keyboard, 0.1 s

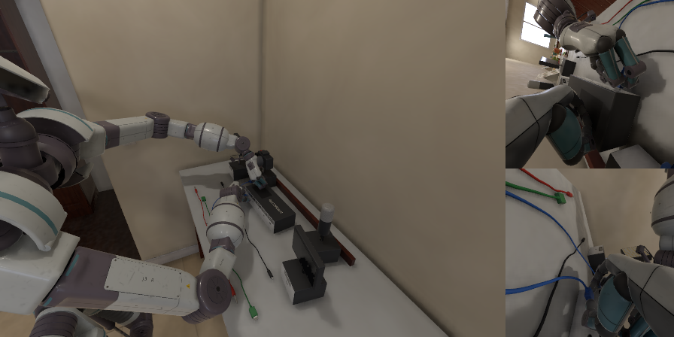R -39 766 994, 57 70 43, -44 -18 88, 6, tips 24 38 132, 29 74 135, 8 56 79. L 62 721 1034, 57 81 14, -11 -10 99, 0, tips 24 -50 131, 29 -64 132, 9 -55 83. Base. Camera 805, 0 51 86, 100 1 0

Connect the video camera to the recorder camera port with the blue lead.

R> d2 w1 x6 L> thumb -1 4 3 index 0 -4 3
